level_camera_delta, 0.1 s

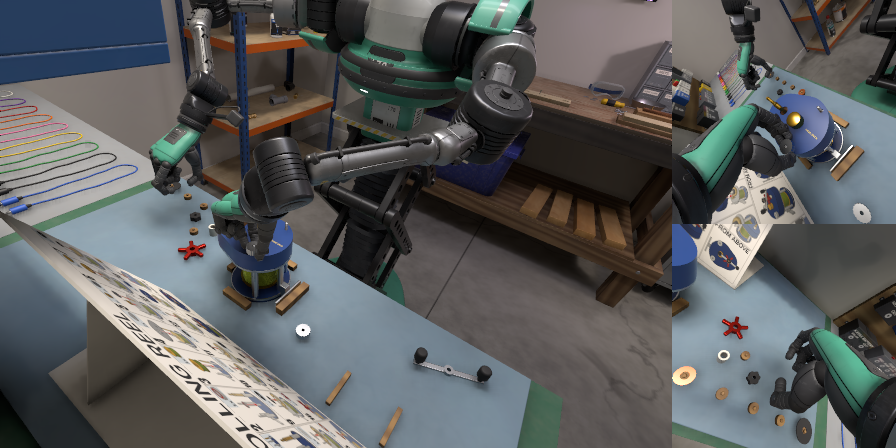R -286 433 634, -1 100 0, -57 -1 -82, 19, tips 17 24 106, 17 71 107, 7 43 74, -10 40 66, -21 39 59. L -87 377 416, -2 100 2, 60 3 -80, 19, tips 15 -29 125, 24 -64 125, 7 -63 126, -10 -40 66, -22 -39 59. Base. Camera 525, 8 60 79, 99 -12 0

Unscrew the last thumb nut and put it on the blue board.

R501499500500500500499t500501501i500500500m500500500r500500500l500500500 L501499499500501500484t500497500i500500499m500502500r500500500l500500500 B500500500
